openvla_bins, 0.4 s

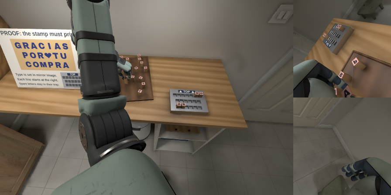R 473 364 203, 0 58 81, 98 -17 11, 81, tips 13 -10 103, 18 89 104, 3 90 105, -11 90 102. L -105 -99 674, 0 57 82, -99 -12 8, 5, tips 12 -26 104, 13 -50 106, 5 -37 56, -8 -34 50. Base. Head 58 54. Camera 581, 0 -58 -81

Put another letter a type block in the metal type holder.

128 128 128 128 128 128 255 128 128 128 128 128 128 128 128 128 128 128 128 167 89 143 126 115 111 0 128 128 128 128 128 128 128 127 125 128 127 126 128 128 128 128 128
